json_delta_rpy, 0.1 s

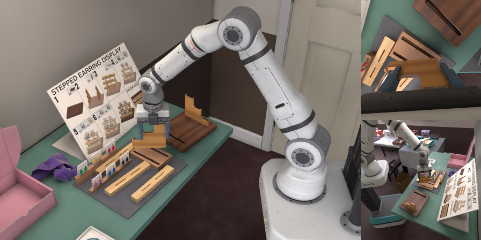R 533 -212 109, 0 0 -100, -100 -8 0, 79. Base. Camera 387 1021 1111, 3 -80 -60, -100 -4 -1

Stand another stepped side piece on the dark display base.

{"arm": {"position": {"x": -4.1, "y": -9.4, "z": 0.5}, "rotation": {"roll": 0.1, "pitch": 0.0, "yaw": 11.6}, "grip": 0.62}}
